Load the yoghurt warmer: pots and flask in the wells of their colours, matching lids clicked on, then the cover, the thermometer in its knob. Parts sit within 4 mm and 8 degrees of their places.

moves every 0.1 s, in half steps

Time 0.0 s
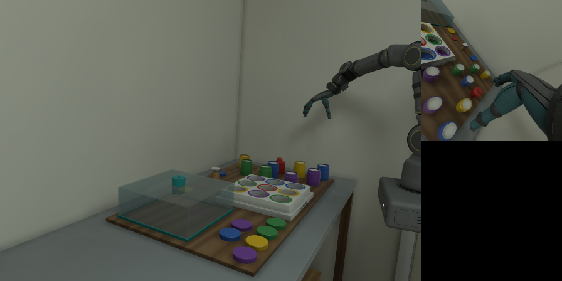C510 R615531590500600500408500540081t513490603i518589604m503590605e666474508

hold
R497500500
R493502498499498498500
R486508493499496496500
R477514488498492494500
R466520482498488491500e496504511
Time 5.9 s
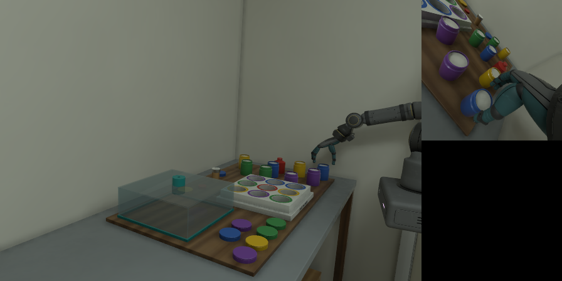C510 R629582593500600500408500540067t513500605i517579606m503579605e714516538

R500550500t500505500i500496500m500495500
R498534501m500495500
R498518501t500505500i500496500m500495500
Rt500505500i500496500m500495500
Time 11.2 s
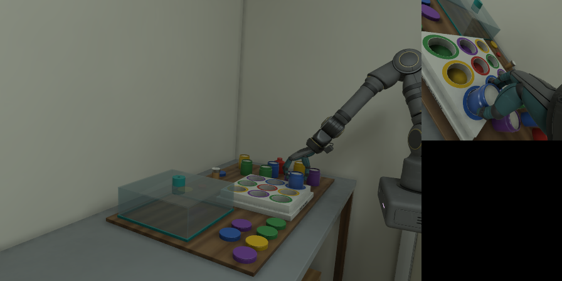C510 R581582529500600500405500530046t513510604i518569605m503568605e663480524

R500520500t500516498i499489499m501493499
R500512500t500506500i500496500m500498500
Rt500499500i500501500m500501500
R500504500t500499500i500501500m500501500
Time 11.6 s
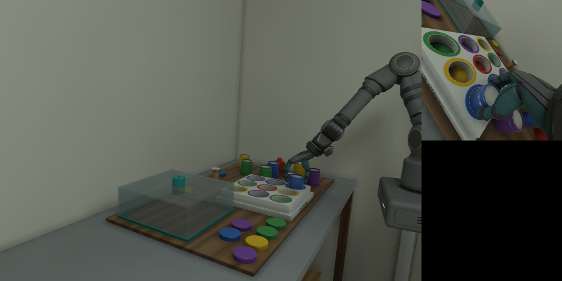C510 R581584529500600500405500530050t513508605i518570605m503569605e663483528

R501500502t500499500i500502500m500502500
R500482503t500498500i500502500m500502500
R501458504t500494500i500506500m500506500e507464435
R505434512t500494500i500506500m500506500e525458425
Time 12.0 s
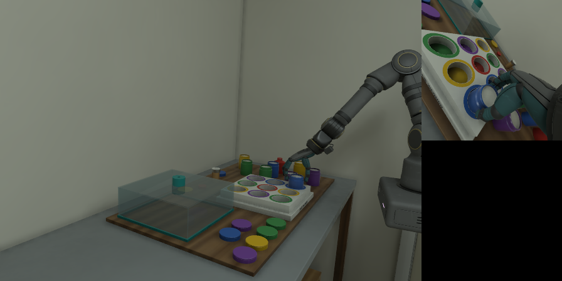C510 R581582529500600500405500530055t513506605i518573605m503572605e663481525

R510420518t500496500i500504500
R522422534t500497500i500503500m500504500
R541444559t500497500m500503500
R562470586t500498500i500502500
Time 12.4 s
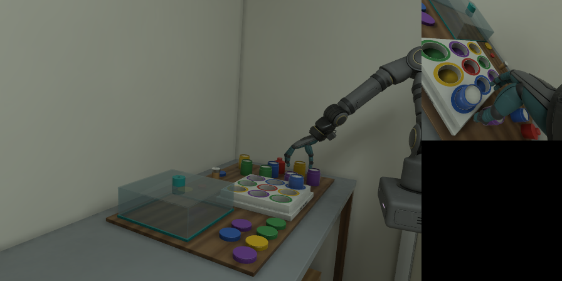C510 R585571535500600500405500531066t513500605i518578605m503578606e672478521

R575498604
R582516615
R581530617
R583534619
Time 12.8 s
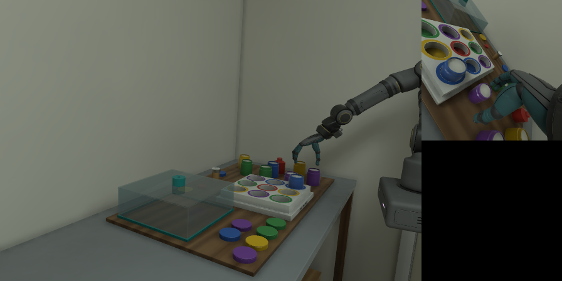C510 R597573552499600500405499530067t513499605i518579605m503579605e688486530

R583538619
R578536610e581584541
R565534592
R549528569
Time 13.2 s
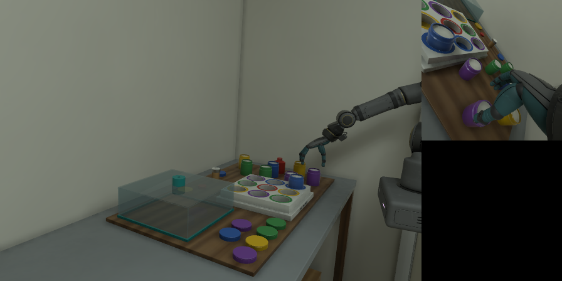C510 R609578569499600500405500530067t513499605i518579605m503579605e701498537

R530518540
hold
R504502507502500499500
hold
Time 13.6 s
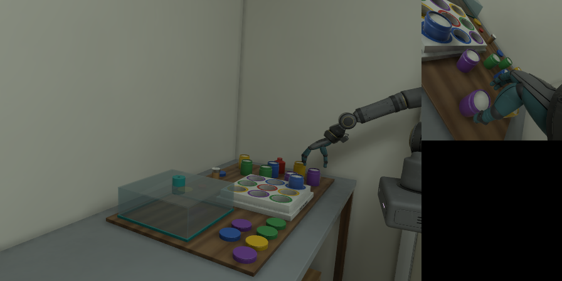C510 R612580572500600500405500530067t513499605i518579605m503579605e704502538

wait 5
R497498500
hold
hold
hold
R500510500
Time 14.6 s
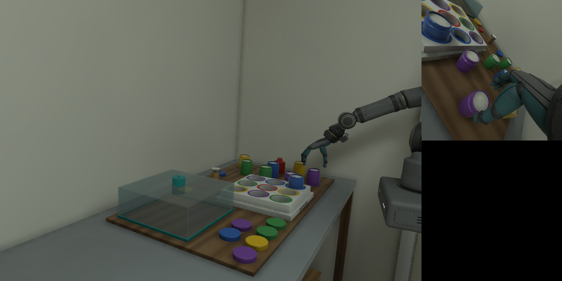C510 R611579572500600500405500530067t513499605i518579605m503579605e703502538

R500524500
R500544500
R500556500t500502500i500497500m500497500
R499550498t500504500i500495500m500495500
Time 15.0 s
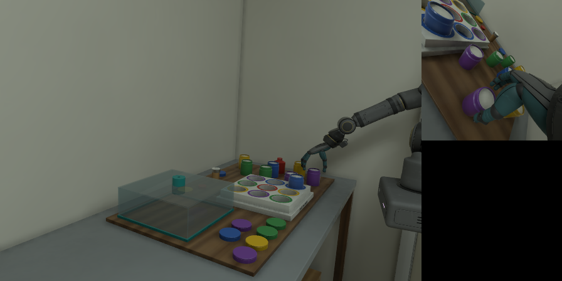C510 R612584572500600500405500530066t513500605i518578605m503578605e702502540

R497536500t500504500
Rt500504500i500495500m500495500
Rt500504500i500495500m500495500
Rt500504500i500495500m500495500
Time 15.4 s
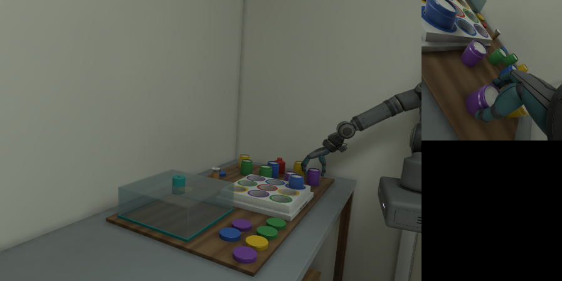C510 R611589572500600500405500530054t513505605i518571605m503571606e700503541

R500500500t500504500i500495500m500495500
Rt500504500i500495500m500495500
Rt499500500i499500500m500499500
Rt500508500i500496500m500498500
Rt500516499i500491499m500496499
Rt501522497i500487498m501493498
